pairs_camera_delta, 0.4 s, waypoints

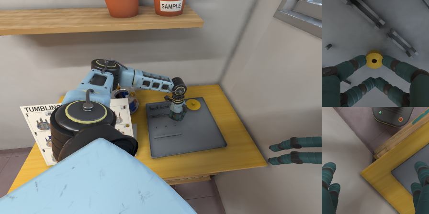R 330 139 281, 0 64 76, -85 -41 35, 112, tips 19 -66 131, 19 66 131, -19 66 131, -19 -66 131. L 102 62 737, 11 70 70, 67 -57 47, 19, tips 18 16 130, 19 -19 131, -19 -6 127, -19 6 127. Base. Head 49 50. Camera 1466, 0 -64 -77

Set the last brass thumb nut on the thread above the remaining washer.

R: position x=-1 y=+0 z=+0 rotation rx=+0.1 ry=+0.0 rz=+0.0 index index_x=+0 index_y=+0 index_z=+0 middle middle_x=+0 middle_y=+0 middle_z=+0 | L: position x=-102 y=-48 z=-22 rotation rx=-0.5 ry=-18.8 rz=-22.4 grip=-15 thumb thumb_x=+0 thumb_y=-12 thumb_z=-4 index index_x=+0 index_y=+21 index_z=-8 middle middle_x=+0 middle_y=+7 middle_z=-4 ring ring_x=+0 ring_y=-7 ring_z=-4 | base forward=+0 left=+0 turn_left=+0.0 | head pan=-0.1 tilt=+0.0
